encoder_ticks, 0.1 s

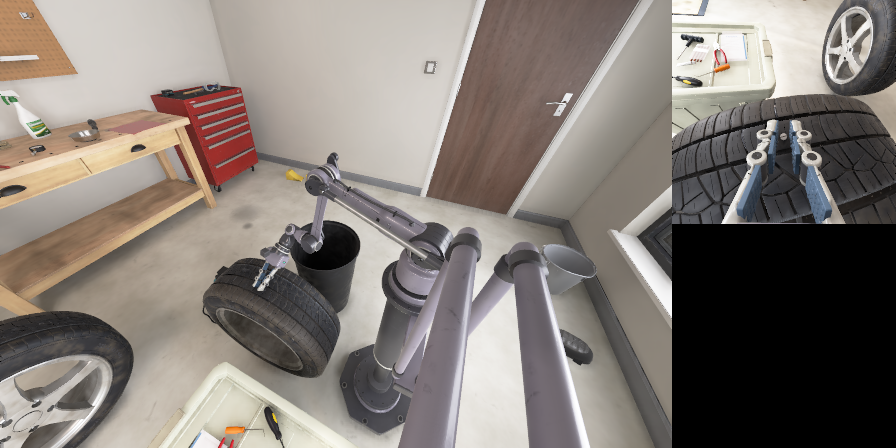R joints 13 79 166 52 88 85, 514 74 672, 21 76 -61, 98 -19 10, 14. Camera 37 403 1396, 33 -69 -64, -90 -43 0
2195,2952,3938,2643,3048,3011,14

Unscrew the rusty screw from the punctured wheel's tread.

2193,2960,3938,2641,3048,3011,14
